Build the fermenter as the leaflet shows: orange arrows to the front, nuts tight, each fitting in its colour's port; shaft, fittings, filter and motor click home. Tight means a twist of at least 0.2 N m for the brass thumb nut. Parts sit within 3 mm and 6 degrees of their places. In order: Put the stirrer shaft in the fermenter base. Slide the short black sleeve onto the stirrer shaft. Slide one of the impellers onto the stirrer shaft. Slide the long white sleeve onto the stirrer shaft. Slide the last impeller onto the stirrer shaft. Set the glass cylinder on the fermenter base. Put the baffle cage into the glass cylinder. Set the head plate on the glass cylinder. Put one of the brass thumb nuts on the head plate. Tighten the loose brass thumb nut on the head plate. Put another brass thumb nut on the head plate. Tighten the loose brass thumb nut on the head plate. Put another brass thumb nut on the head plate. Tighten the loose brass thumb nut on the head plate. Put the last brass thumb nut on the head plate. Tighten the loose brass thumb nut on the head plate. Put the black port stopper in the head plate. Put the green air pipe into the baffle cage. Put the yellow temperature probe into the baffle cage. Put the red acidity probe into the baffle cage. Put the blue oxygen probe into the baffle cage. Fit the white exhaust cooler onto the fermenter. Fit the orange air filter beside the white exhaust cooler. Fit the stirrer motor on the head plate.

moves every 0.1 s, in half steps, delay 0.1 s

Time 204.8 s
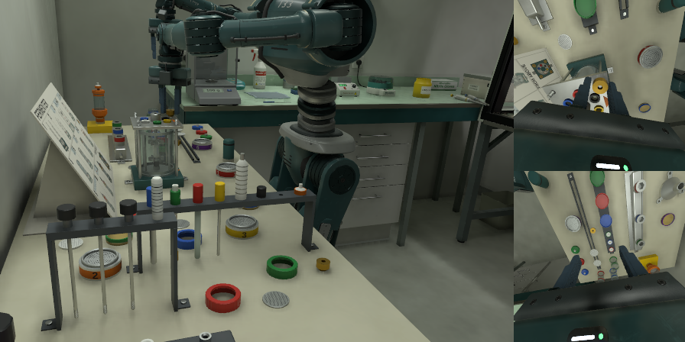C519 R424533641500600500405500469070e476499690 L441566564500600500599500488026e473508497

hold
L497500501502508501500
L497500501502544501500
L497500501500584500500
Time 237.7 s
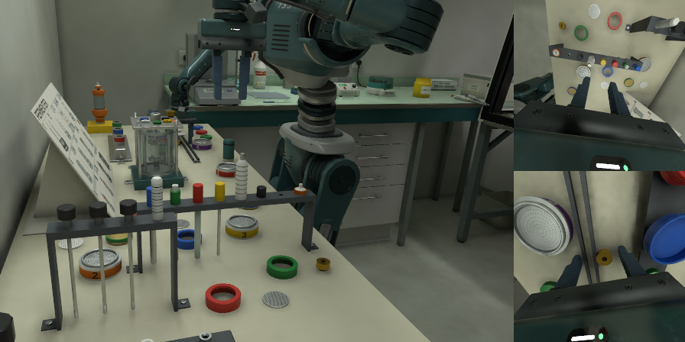C519 R433611650500600500410500456066e476510689 L491533442500600500404500471034e563497436

R498486499
R495462497
R493452496
R494458499
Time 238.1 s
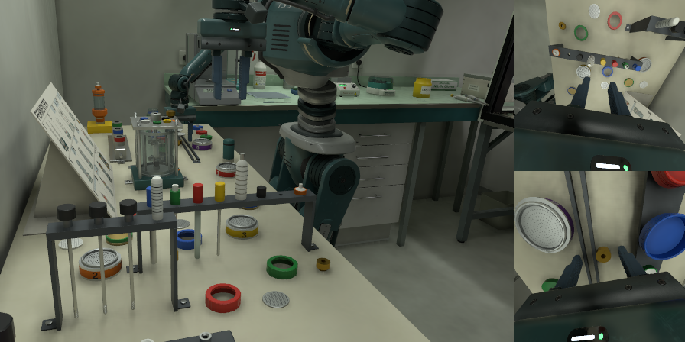C519 R432606649500600500410500455066e478508690 L491533442500600500404500471034e563497436

R496472500
R498488499500500500500
hold
hold
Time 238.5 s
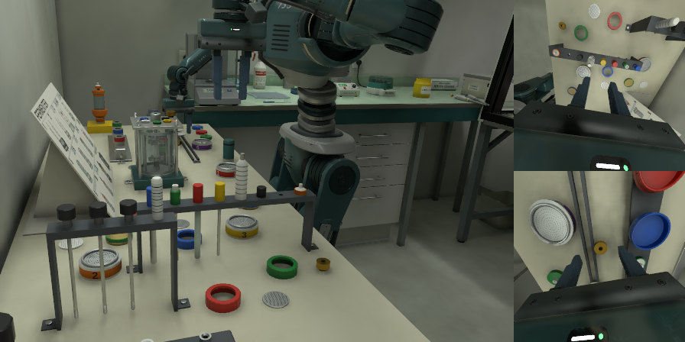C519 R432601649500600500411500455066e479507691 L491533442500600500404500471034e563497436

hold
R499486502500486500480
R499474502500470500500
R498478499500452500500
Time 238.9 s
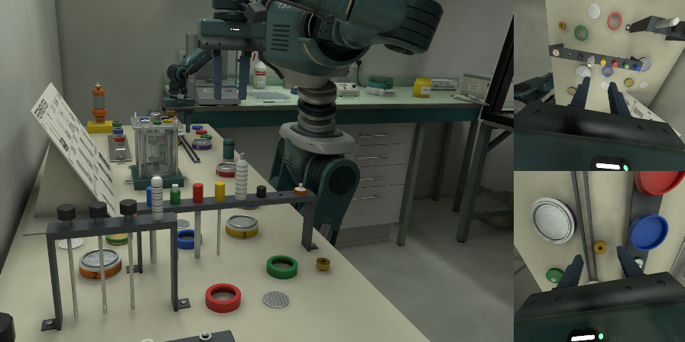C519 R432599649500600500416500446053e480505691 L491533442500600500404500471034e563497436

R499490497500438500500
R498496499498430499500
R497498501498428499500
R497500501500428500500
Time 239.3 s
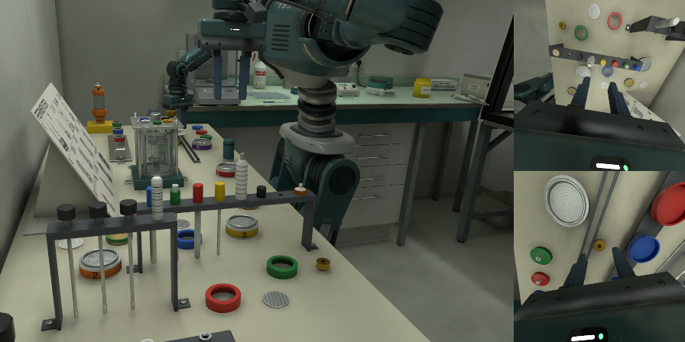C519 R431597649500600500450500413046e481505692 L491533442500600500404500471034e563497436

R498502499500430500500
R499504497500430500500
R498504499500430500500
R498504499500434500500
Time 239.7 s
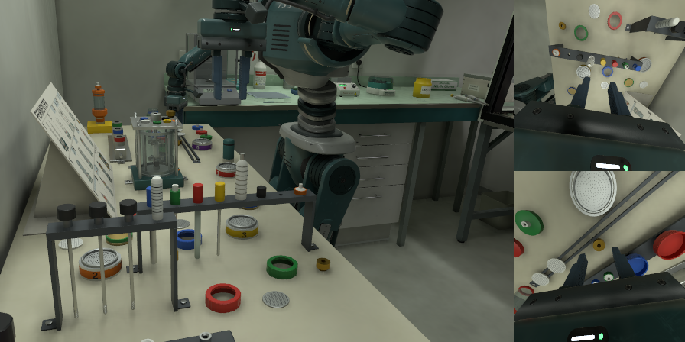C519 R431598649500600500500500400046e480506691 L491533442500600500404500471034e563497436

R498504499500444500500
R498510499500460500500
R498514499498474499500
R500510500498488499500
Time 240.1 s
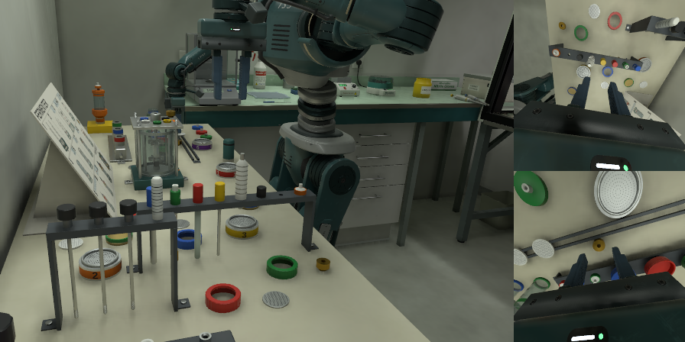C519 R430600649500600500531500405046e479507691 L491533442500600500404500471034e563497436

hold
hold
hold
hold
R500524500501500503500
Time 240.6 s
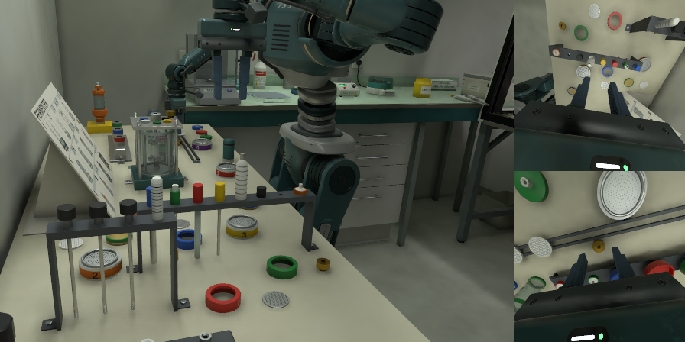C519 R431600649500600500532500405046e479507691 L491533442500600500404500471034e563497436

R502546501
R503552499
R500540500
R500522500
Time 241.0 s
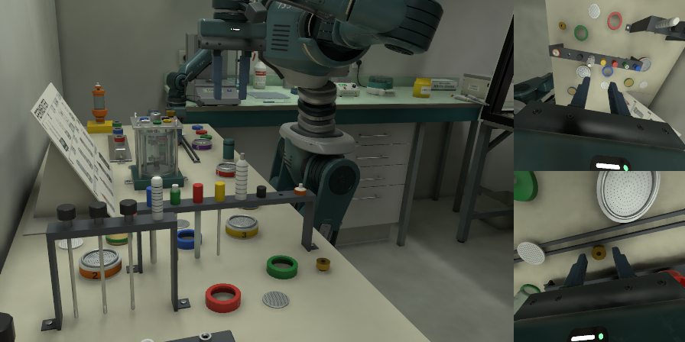C519 R431609649499600500532500405046e476511689 L491533442500600500404500471034e563497436

hold
hold
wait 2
R500500500500498500460
R500500500500498500460
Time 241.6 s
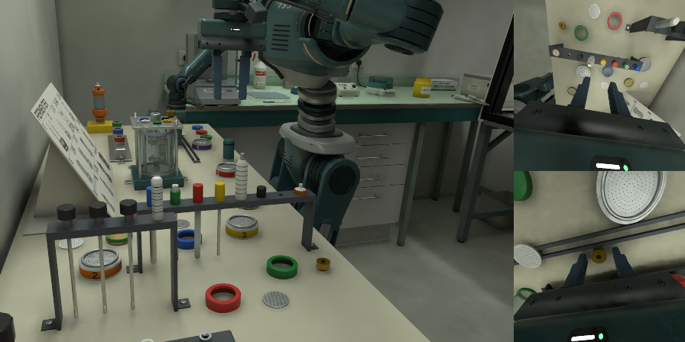C519 R431610649499600500533500405042e476511689 L491533442500600500404500471034e563497436

R500500500500500500460
R500500500500500500467
hold
hold
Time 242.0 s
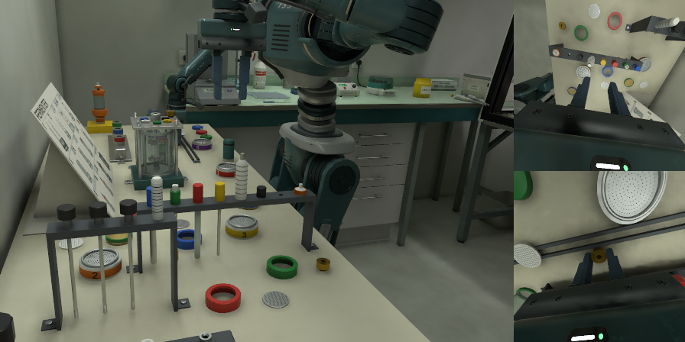C519 R431610649499600500533500406026e476511689 L491533442500600500404500471034e563497436

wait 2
R500470500
R499440497
R497422482500498500500
R498424460501496498500
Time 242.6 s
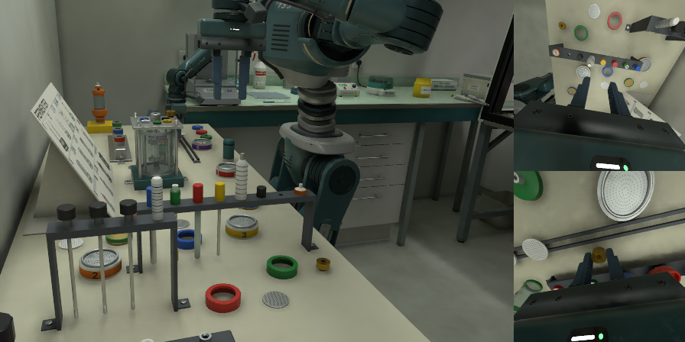C519 R431600647499600500534500406026e479507691 L491533442500600500404500471034e563497436

R496434431501492498500
R495448409500488500500e463510481
R495456398500486500500e448516470
R493456396500486500500
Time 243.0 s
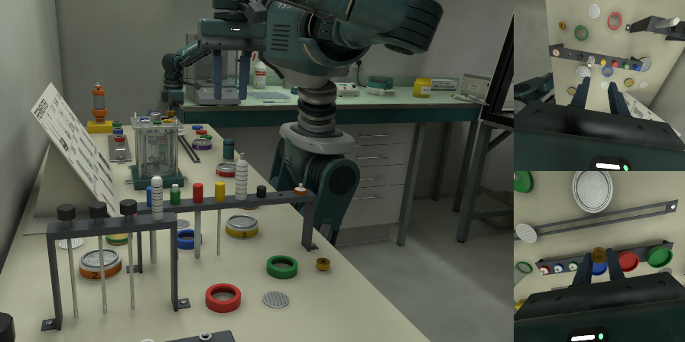C519 R430588630499600500541501409026e472509687 L491533442500600500404500471034e563498436

R496458396498486499500
R494456395498486499500
R496456396500486500500
R493456396500486500500
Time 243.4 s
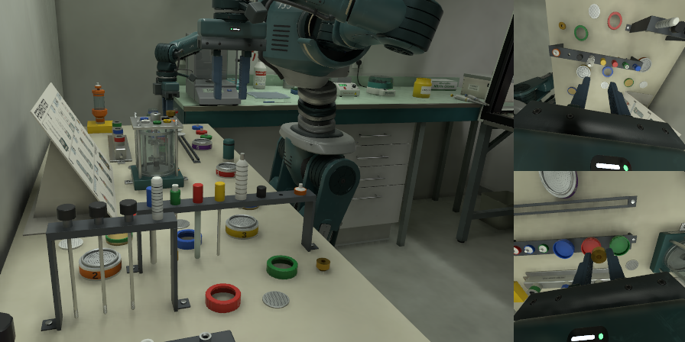C519 R429578608500600500550500413026e459513676 L491533442500600500404500471034e563498436

R495458398500486500500
R496458396500486500500
R496456396500486500500e444498414
R493456396498486499500e448488410
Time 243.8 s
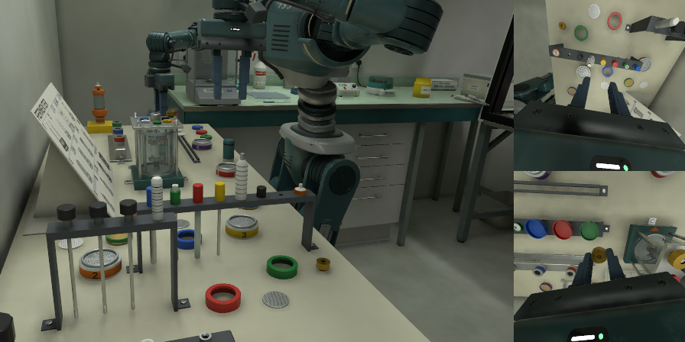C519 R428569586500600501558501419026e446515658 L491533442500600500404500471034e563498436

R495456398498486499500
R495458398500486500500
R496456396500486500500
R496456396500486500500
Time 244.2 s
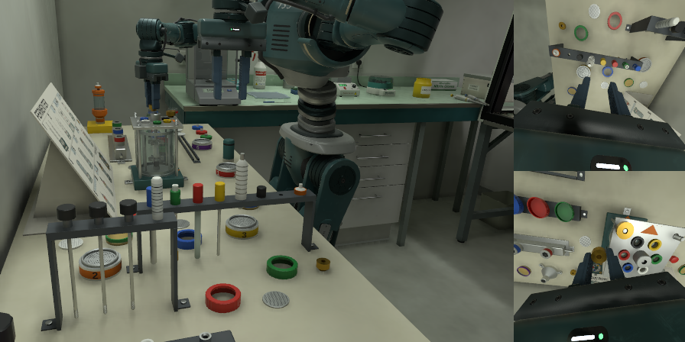C519 R426560564500600500567500425026e437512637 L491533442500600500404500471034e563498436

R495456398499486502500
R494458399499486502500
R494462406499488502500
R496468419498490499500
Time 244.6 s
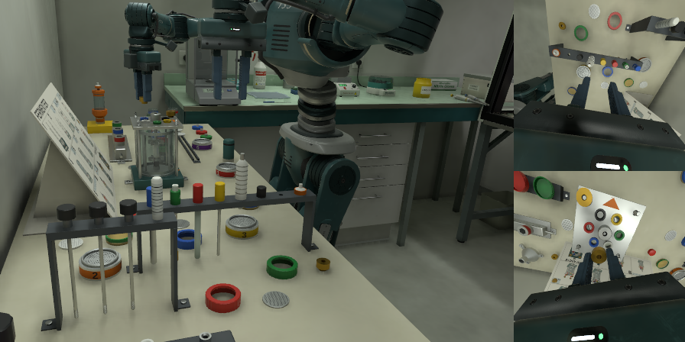C519 R425551543500600501574500432026e435507616 L491533442500600500404500471034e563498436

R497482438498492499500
R497498457499494502500
R497516477
R500526493
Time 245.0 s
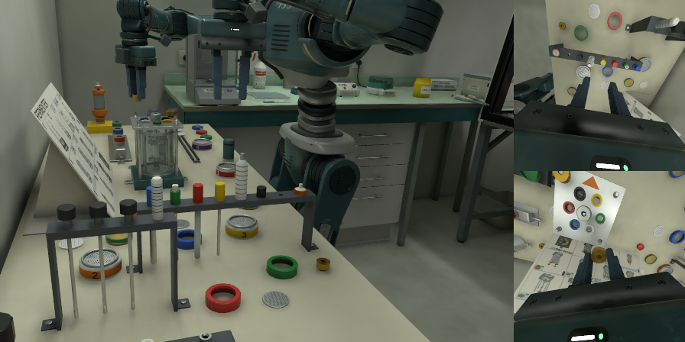C519 R425550533500600500577500436026e436505606 L491533442500600500404500471034e563498436

R500522500
hold
hold
hold
hold
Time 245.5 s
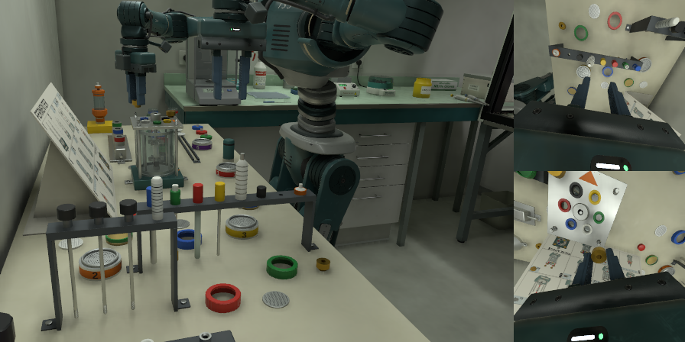C519 R425553533500600500576500436026e436507606 L491533442500600500404500471034e563498436

R500522500
R502542501
R502548501
R500538500
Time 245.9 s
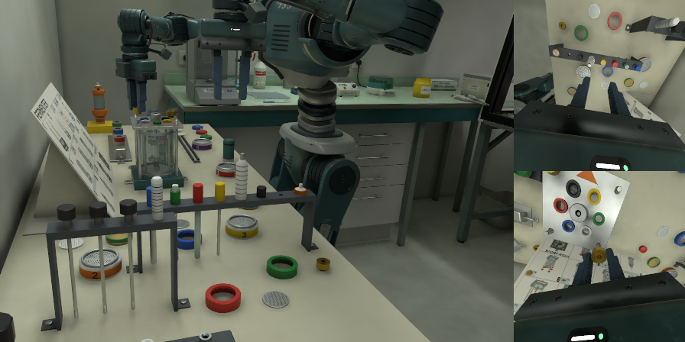C519 R425560533500600500576500436026e437510607 L491533442500600500404500471034e563498436

R500532500
R502526501
R502516501
hold
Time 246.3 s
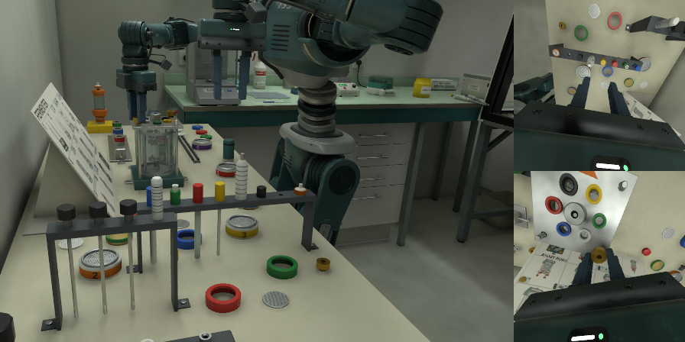C519 R425564533499600500576500435026e437512607 L491533443500600500404500471034e563498436

hold
R502508501500542500500
R502508501500584500500
R502508501498604499500
R502508501498606499500
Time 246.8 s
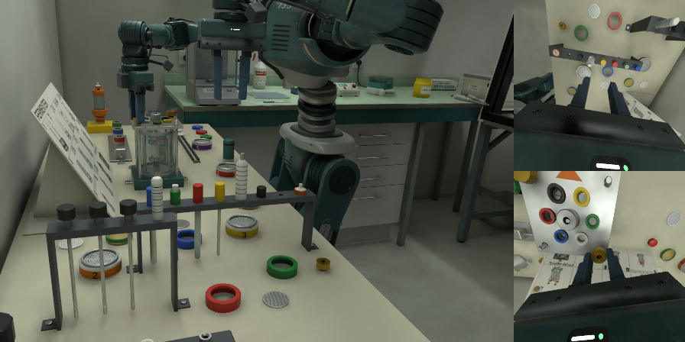C519 R425564533499600500547500412026e437513607 L491533443500600500404500471034e563498436

R502508501500608500500
R503508499500608500500
R503508499498608499500e503520502
R503508499498606499500e504522500
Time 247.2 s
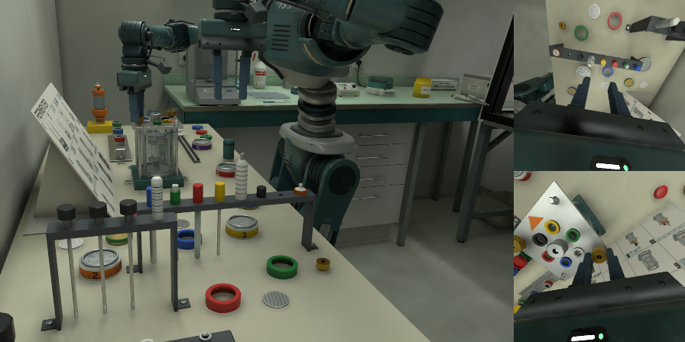C519 R425564534499600500472500404026e437515607 L492533443500600500404500471034e563498436

R503508499500606500500e504520500
R503508499500606500500
R504508498498608499500
R504508498498608499500
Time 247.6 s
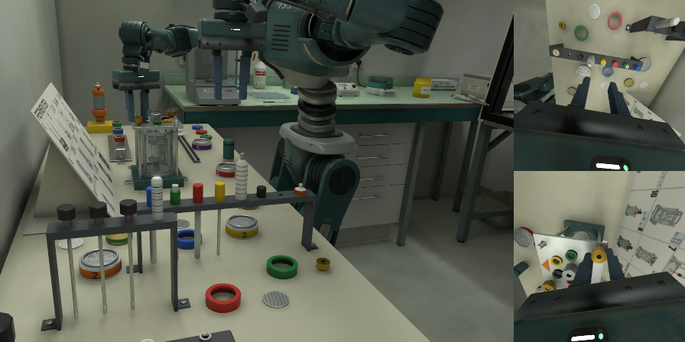C519 R425564534499600500413499451026e438518607 L492533443500600500404500471034e563498436

R504508498498608499500
R504508498500606500500
R504508498500606500500
R504508498498608499500
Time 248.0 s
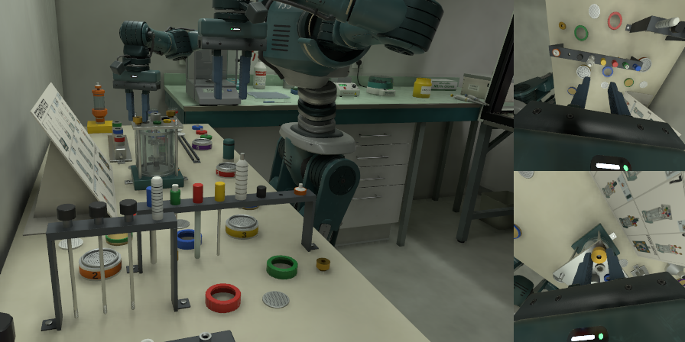C519 R425564534499600500403499525026e439520607 L492533443500600500404500471034e563498436

R502508497498608499500
R503508495500606500500e509524492
R503508495500606500500
R502508497498608499500e505512496
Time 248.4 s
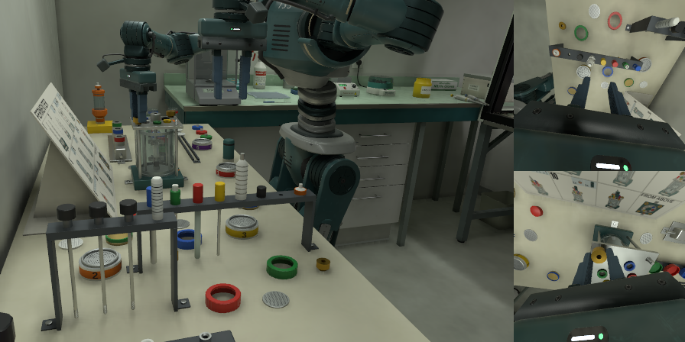C519 R426564534499600500448500586026e440524606 L491533443500600500404500471034e563497436

R502508497498608499500e500502500
R502506497498606499500
R500506496498606499500
R500506496498608499500e500500500
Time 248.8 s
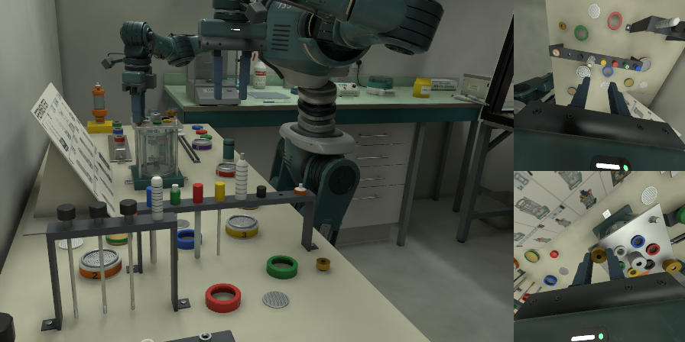C519 R426565533499600500522500597026e440525605 L492533442500600500404500471034e563498436

R500506496498608499500
R499506497498608499500
R499506497498606499500
R501506498498600499500
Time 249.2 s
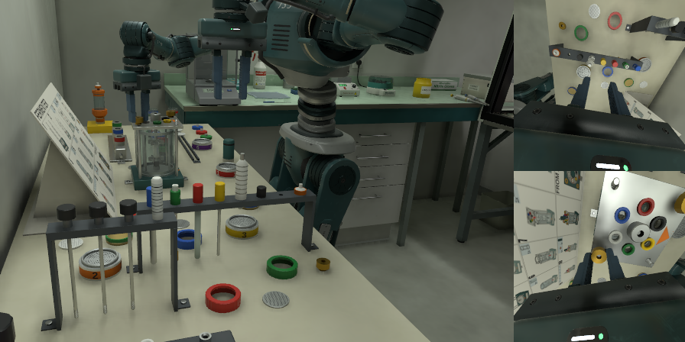C519 R425565533499600500584501554026e441526605 L492533442500600500404500471034e563498436

R501506498498564499500
R501506498500526500500
hold
hold
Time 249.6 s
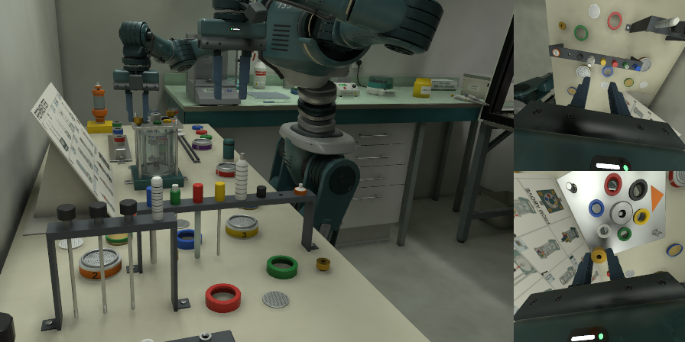C519 R425565533499600500598501518026e441527604 L491533443500600500404500471034e563497436

R501508498500500500510
R503508499500500500508
hold
R500498500
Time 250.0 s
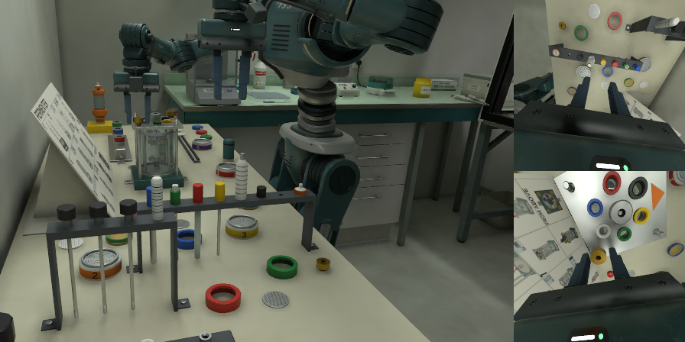C519 R426566533500600500598500518034e442528604 L491533442500600500404500471034e563498436

R500498500500492500500
R498498499500456500500
R498500499500418500500
R499500502500398500500
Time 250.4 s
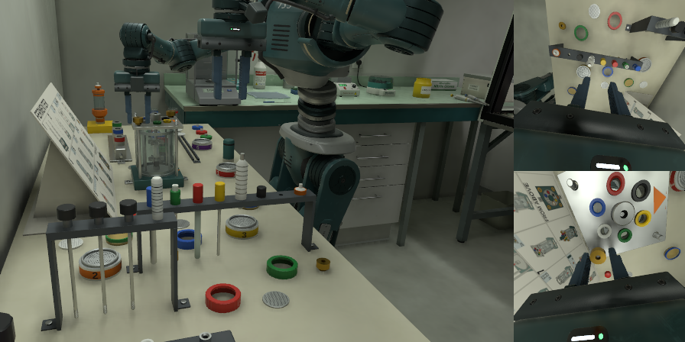C519 R425565533499600500592501539034e441526604 L491533442500600500404500471034e563497436

R501500503500392500500
R500500500500392500500
R500500500500392500500
R500500500500392500500
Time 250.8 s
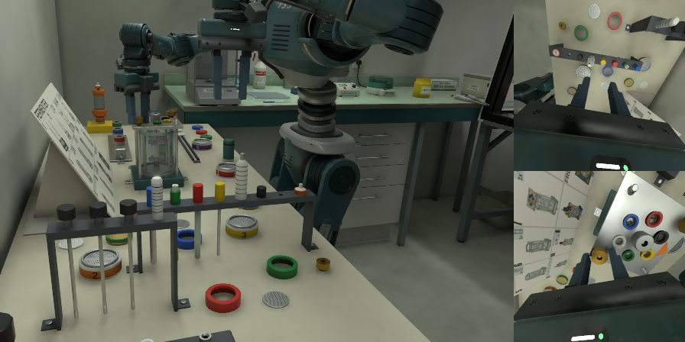C519 R425566533499600500539500592034e439522606 L491533442500600500404500471034e563497436

R500500500500392500500
R500500500500392500500
R500500500500392500500
R499500502500392500500
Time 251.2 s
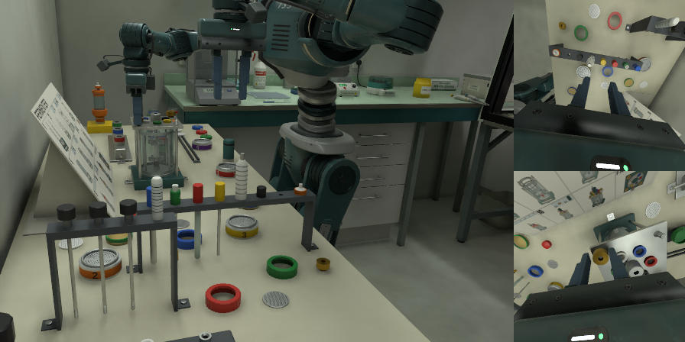C519 R425566533499600500462500592034e438519606 L491533442500600500404500471034e563497436

R499500502500394500500
R500500500500394500500
R500500500500392500500
R500500500500392500500
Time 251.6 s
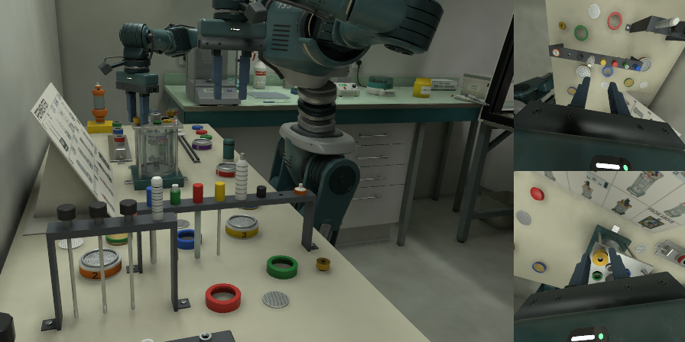C519 R425565533499600500408499539034e438516607 L491533442500600500404500471034e563497436

R500500500498392499500
R500500500500392500500
R499500502500392500500
R500500500500392500500
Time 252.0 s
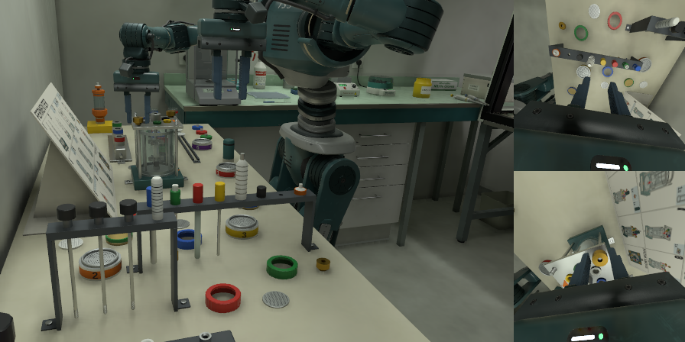C519 R425565533499600500407499462034e437514607 L491533442500600500404500471034e563497436

R500500500500392500500e500500500
R500500500500392500500
R500500500500392500500
R499500502500392500500
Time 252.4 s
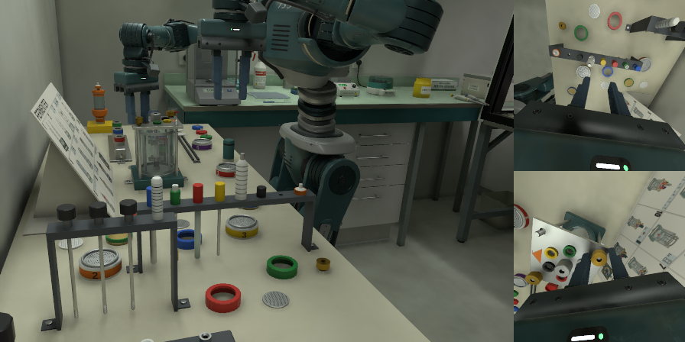C519 R425566533500600500462499408034e437513607 L491533442500600500404500471034e563498436

R499500502500392500500
R500500500500394500500
R500500500500394500500
R500500500500392500500
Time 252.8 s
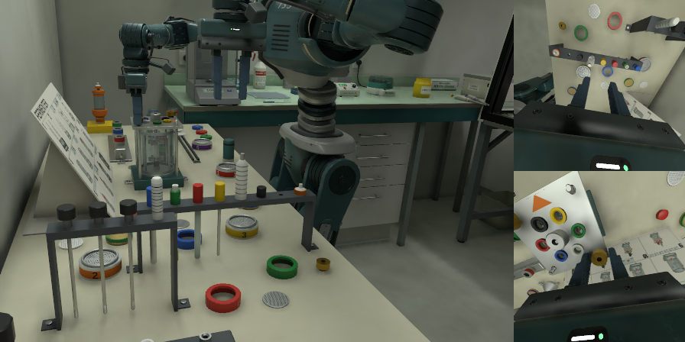C519 R425565533500600500538500407034e437511607 L491533442500600500404500471034e563498436

R500500500500398500500
R500500500500436500500
R500500500500476500500
hold
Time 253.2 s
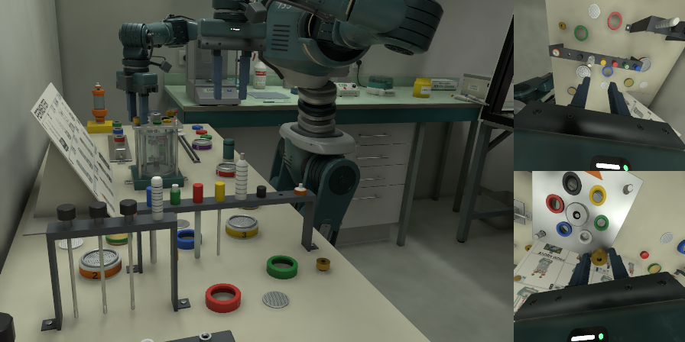C519 R425566533500600500582500443034e436510607 L491533442500600500404500471034e563498436

hold
R500500500500500500466
hold
hold
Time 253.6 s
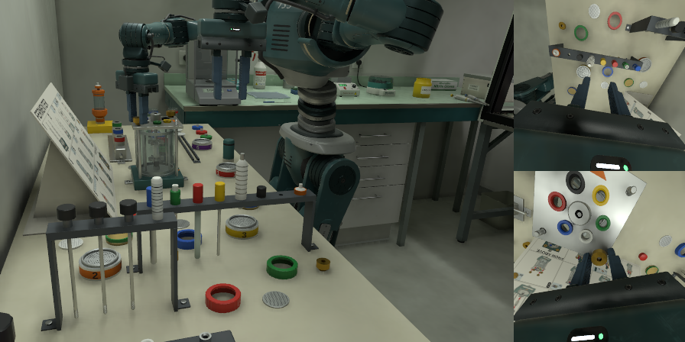C519 R425566533500600500583500444026e436510607 L491533442500600500404500471034e563498436

hold
R500500500500508500500
R500500500500544500500
R500500500500582500500
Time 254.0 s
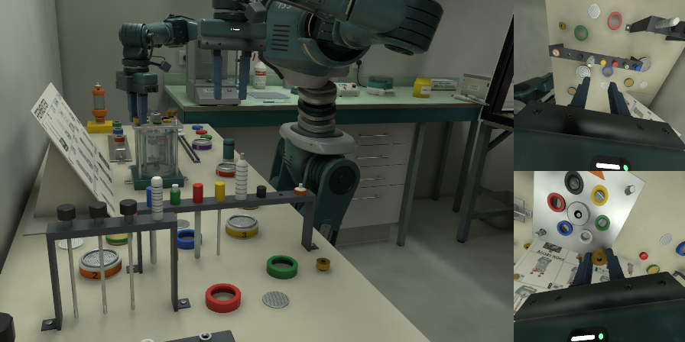C519 R425566533500600500575500434025e436510608 L491533442500600500404500471034e563498436

R500500500500602500500
R500500500500608500500
R500500500500608500500
R500500500500608500500
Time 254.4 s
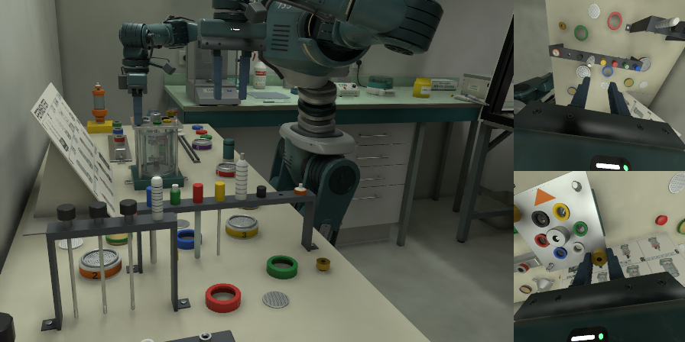C519 R425566533500600500508500400025e437511608 L491533442500600500404500471034e563498436

R500500500500608500500
R501500498500608500500
R501500498500608500500
R501500498500608500500e504518498
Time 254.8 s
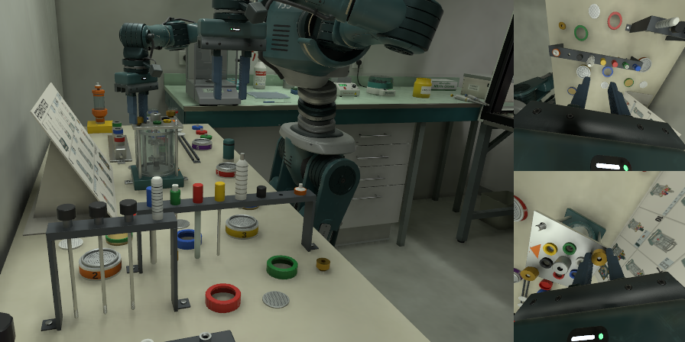C519 R425566533499600500435499424025e437513607 L491533443500600500404500471034e563498436

R501500498500608500500
R501500498500608500500
R501500498498608499500
R501500498498608499500
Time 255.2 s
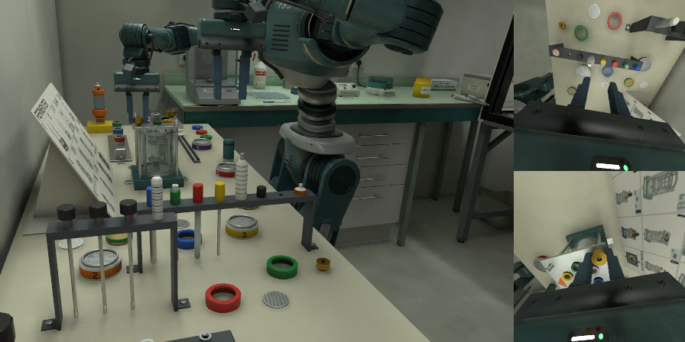C519 R425566533499600500400499492025e438516607 L491533443500600500404500471034e563498436

R501500498500608500500
R501500498500606500500
R501500498498608499500
R501500498498608499500
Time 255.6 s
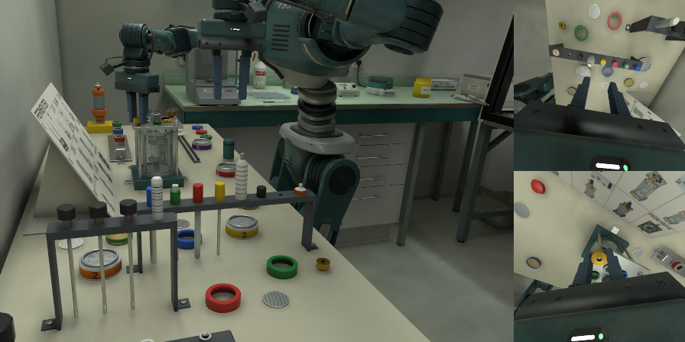C519 R425566533499600500424499565025e438518607 L491533442500600500404500471034e563498436

R501500498498608499500
R501500498498608499500
R501500498498608499500
R501500498498608499500
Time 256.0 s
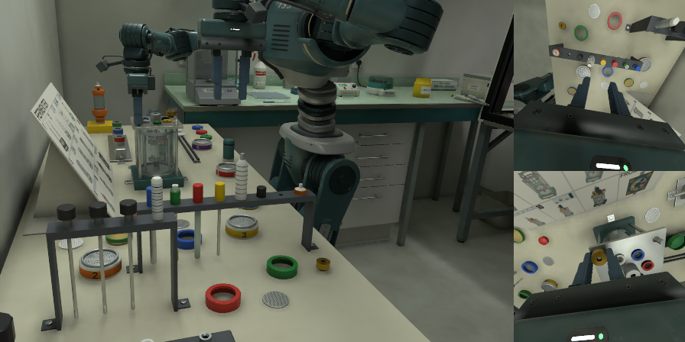C519 R425566533499600500492500600025e439521606 L491533442500600500404500471034e563498436

R501500498498608499500
R501500498498608499500
R501500498498606499500
R501500498500606500500
